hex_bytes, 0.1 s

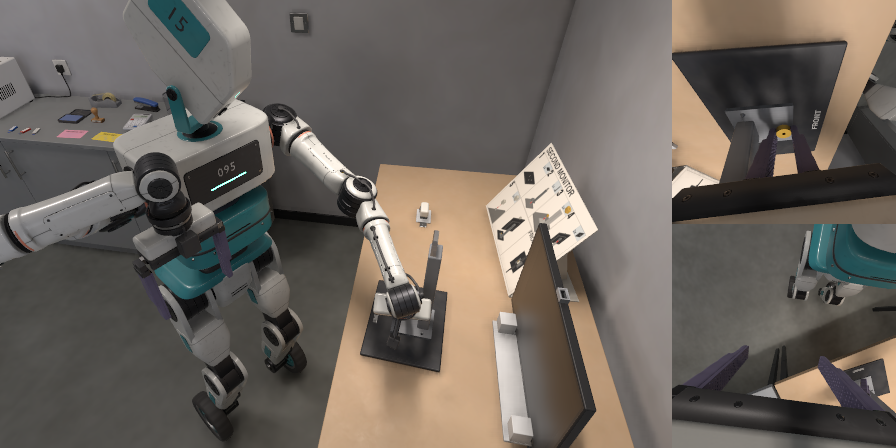R -281 623 550, 0 100 0, 68 0 73, 128. L 149 925 724, 10 84 54, -98 0 18, 26. Base. Camera 965, -2 65 76, 100 2 0

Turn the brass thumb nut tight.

80080080080080080000080080480084D7FE874FFF800800800
